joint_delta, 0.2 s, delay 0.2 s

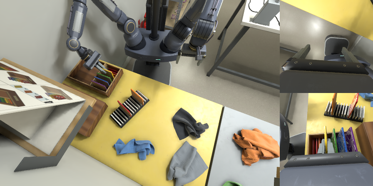R joints 41 17 22 97 19 64 -104, 455 -265 112, 19 65 -73, 96 -28 0, 7. L joints -22 3 -12 104 -20 78 15, 370 231 172, 0 0 -100, 0 -100 0, 110. Torso joints 370. Base. Camera 884 56 801, -41 -10 -91, -16 99 -4

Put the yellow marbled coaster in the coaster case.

R503510498505499488490498
